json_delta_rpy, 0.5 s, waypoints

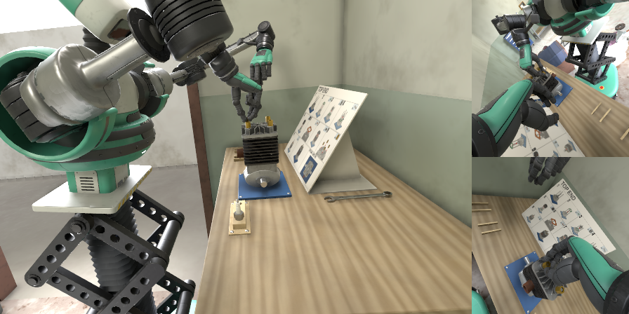R 388 125 214, -1 0 -100, 86 50 -1, 4, tips 13 37 124, 24 59 125, 6 52 123, -10 41 57, -22 41 52. L 443 343 282, 0 0 -100, 34 94 0, 20, tips 15 -30 124, 24 -65 126, 7 -64 125, -10 -40 66, -21 -39 59. Base. Camera 374 -680 347, -4 95 -30, 100 1 -9

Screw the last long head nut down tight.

{"right": {"position": {"x": 0.1, "y": 3.6, "z": 1.4}, "rotation": {"roll": 0.1, "pitch": -0.5, "yaw": 16.6}, "grip": 0.06, "thumb": {"thumb_x": -0.8, "thumb_y": -1.7, "thumb_z": -0.7}, "index": {"index_x": -0.1, "index_y": 1.2, "index_z": -0.3}, "middle": {"middle_x": 0.0, "middle_y": 0.4, "middle_z": -0.7}, "ring": {"ring_x": -0.2, "ring_y": 0.0, "ring_z": 0.2}, "little": {"little_x": 0.3, "little_y": 0.0, "little_z": 0.0}}, "left": {"position": {"x": -0.8, "y": 1.5, "z": 0.3}, "rotation": {"roll": -0.1, "pitch": -0.1, "yaw": 0.0}, "thumb": {"thumb_x": -0.2, "thumb_y": 0.1, "thumb_z": 0.5}, "index": {"index_x": 0.6, "index_y": -0.2, "index_z": -0.1}, "middle": {"middle_x": 0.0, "middle_y": -0.1, "middle_z": 0.0}, "ring": {"ring_x": 0.0, "ring_y": 0.0, "ring_z": 0.1}, "little": {"little_x": 0.4, "little_y": 0.0, "little_z": -0.8}}}
